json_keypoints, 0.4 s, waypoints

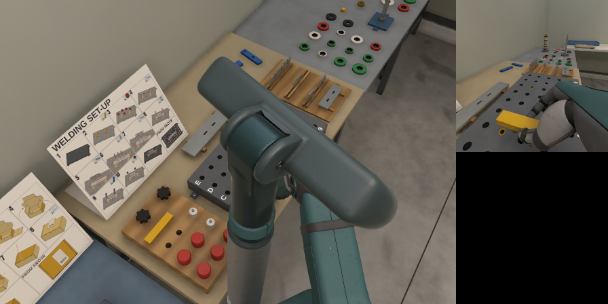R 219 663 942, -35 56 -75, 84 53 0, 9, tips 15 30 124, 15 64 125, 6 45 63. Base. Camera -179 -18 2050, 25 54 -80, 91 -42 0
{"arm": {"points": [260.6, 595.6, 1032.6, 206.4, 654.8, 942.2, 230.8, 670.2, 942.3], "thumb": [15.2, 30.2, 124.0], "index": [15.1, 63.7, 124.9], "middle": [6.4, 44.5, 62.9]}, "base": [0.0, 0.0, 0.000]}

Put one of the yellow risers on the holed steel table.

{"arm": {"points": [261.0, 595.9, 1033.3, 209.8, 656.8, 942.9, 226.7, 667.6, 942.9], "thumb": [16.6, 45.0, 119.3], "index": [17.5, 49.4, 120.4], "middle": [6.4, 44.6, 62.8]}, "base": [-16.0, 0.1, -0.013]}
